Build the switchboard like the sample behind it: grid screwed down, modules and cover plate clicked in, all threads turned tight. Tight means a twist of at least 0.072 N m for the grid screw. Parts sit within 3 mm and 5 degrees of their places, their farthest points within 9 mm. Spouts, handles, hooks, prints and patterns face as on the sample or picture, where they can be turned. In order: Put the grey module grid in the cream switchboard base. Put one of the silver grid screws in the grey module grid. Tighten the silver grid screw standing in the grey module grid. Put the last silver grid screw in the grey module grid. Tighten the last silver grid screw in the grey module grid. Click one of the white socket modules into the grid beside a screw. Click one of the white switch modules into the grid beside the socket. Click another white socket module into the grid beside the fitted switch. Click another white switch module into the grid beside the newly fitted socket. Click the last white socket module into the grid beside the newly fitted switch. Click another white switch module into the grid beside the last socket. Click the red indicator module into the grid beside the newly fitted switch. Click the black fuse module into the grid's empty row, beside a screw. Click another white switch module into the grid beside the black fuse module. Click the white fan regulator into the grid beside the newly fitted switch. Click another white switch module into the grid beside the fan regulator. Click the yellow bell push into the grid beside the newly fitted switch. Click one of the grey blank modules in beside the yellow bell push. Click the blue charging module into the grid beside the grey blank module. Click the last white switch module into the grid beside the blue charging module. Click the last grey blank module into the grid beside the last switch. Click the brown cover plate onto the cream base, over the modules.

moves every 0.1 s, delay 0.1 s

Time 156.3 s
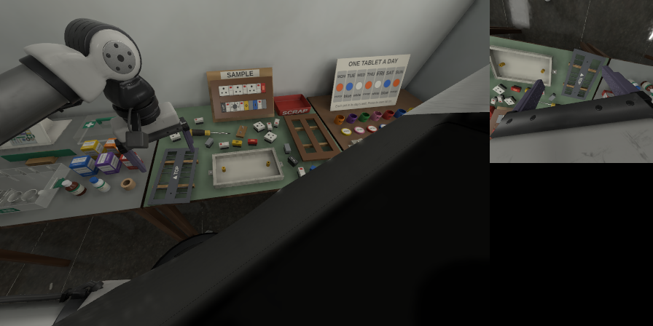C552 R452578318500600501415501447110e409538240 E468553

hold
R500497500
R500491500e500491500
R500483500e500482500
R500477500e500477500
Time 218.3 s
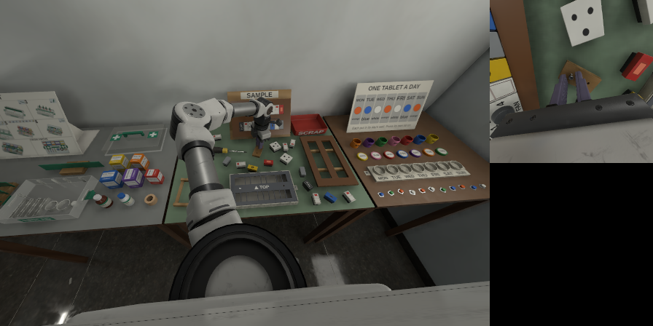C552 R518656402500600500540500409010e465566335 E496553

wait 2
R500500500
R500495500
R500487500
R500473500
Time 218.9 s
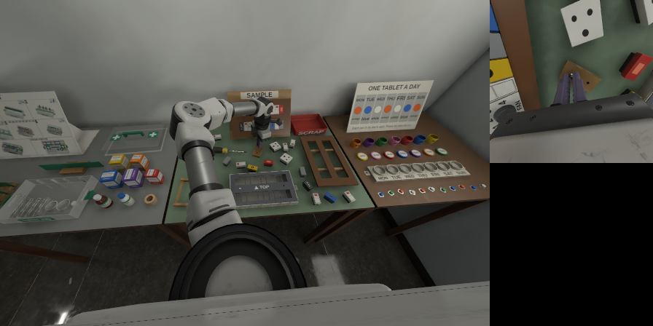C552 R518654402500600500540500408008e465566335 E496553

R500464498500497500500
R503470490500488500500
R507482481500478500500
R512493470500464500500e497476493
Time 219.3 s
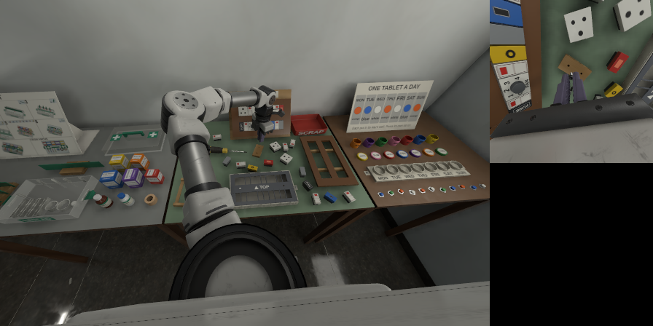C552 R520641398500600501555500417008e462556333 E496553

R515499460500453500500
R516502455500447500500
R517502455500446500500
R518502455500445500500
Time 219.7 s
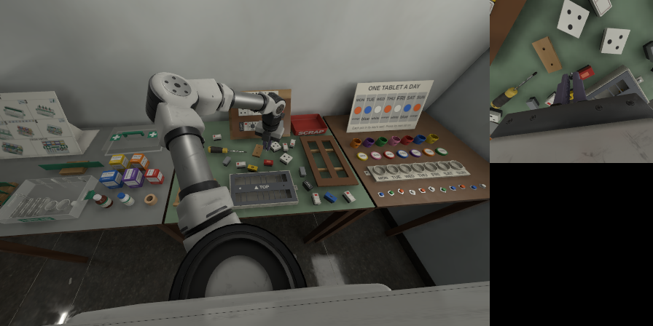C552 R527641380500600501597500476008e462545329 E496553

R518502455500445500500
R518502455500445500500
R517502455499445500500
R517502456500446500500
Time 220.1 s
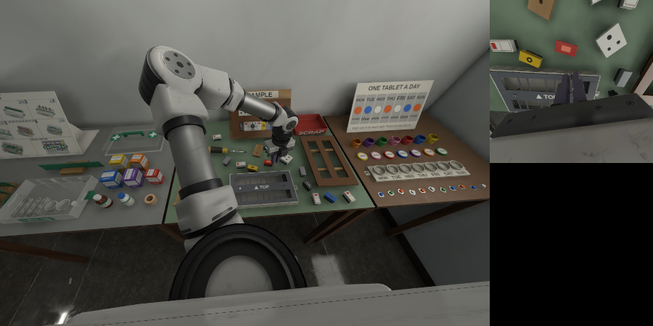C552 R534642363500600501589500545008e466536327 E496553

R516503457500448500500e517482496
R514506463500455500500e507497501
R511510472500465500500e499512507
R507511483500478500500e495518509
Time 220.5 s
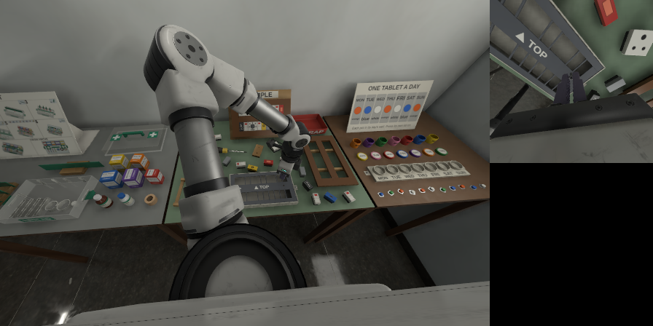C552 R541644346500600500539500592008e472529325 E496553

R503509492500490500500e494516507
R501506498e496510504
hold
hold
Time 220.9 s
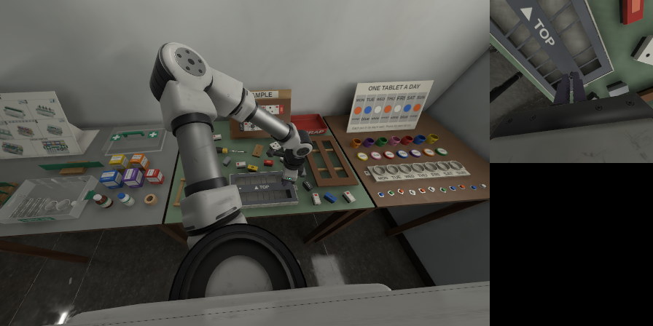C552 R542648342500600500525500597008e471535328 E496553

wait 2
R501502499e498505502
R503505499e497511504
R502506499e496512504
R501505500e495512504
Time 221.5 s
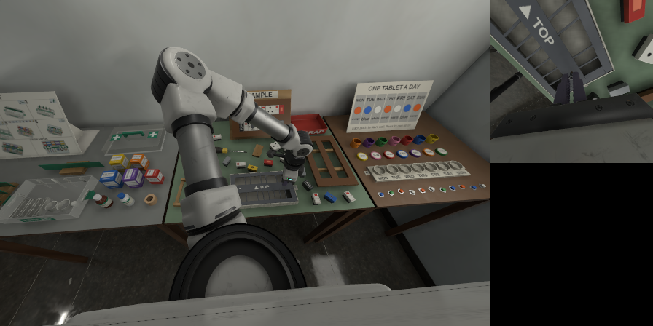C552 R542649342500600500525500597008e470537329 E496553

R500504500e494511503
R500504500e494511503
R500504500e494513503
R500503500e495511502
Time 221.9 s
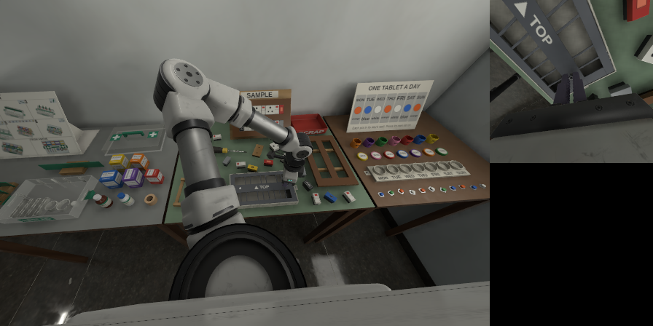C552 R543651342500600500525500597008e468542331 E496553

R500502500
hold
hold
R500502500e497506501
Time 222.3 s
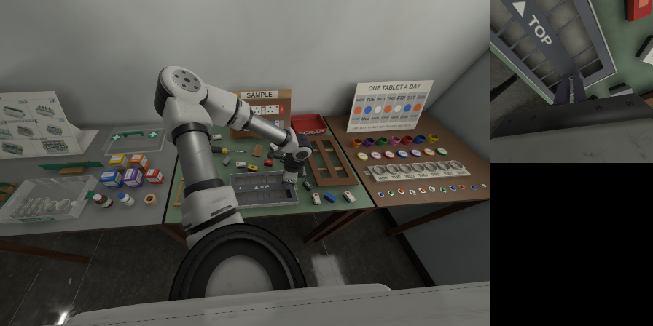C552 R543651342500600500525500597008e467545331 E496553

R500504500500502500500e493512502
R500504500500510500500e491516502
R500503500500520500500
R501502500499537500500
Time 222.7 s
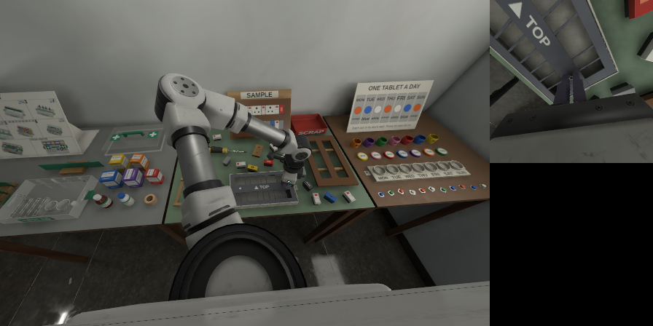C552 R543652342500600500535500594008e464550332 E496553

R501502500499551500500
R501501500499558499500
R501501501499560499500
R501501501500561499500
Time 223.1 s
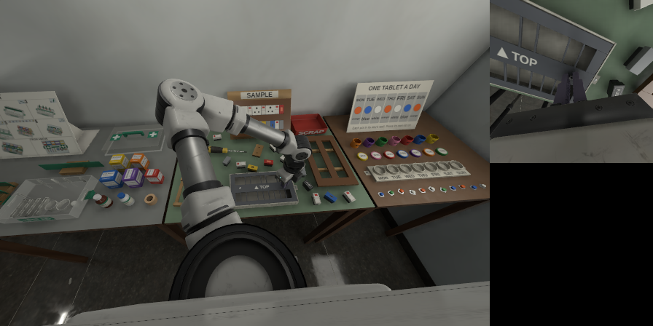C552 R543653342500600500584500555008e464552332 E496553

R501501501500560499500
R501501501500560499500
R501501501499560499500
R501501501499560499500
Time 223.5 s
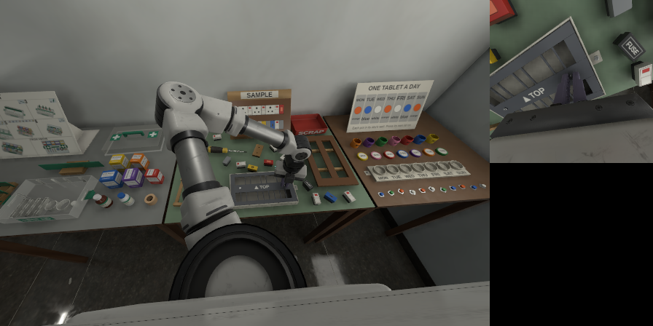C552 R542653342500600500595500469008e463553332 E496553

R502501501500560499500
R502501501500561499500
R502501500499561499500
R502501500499560499500
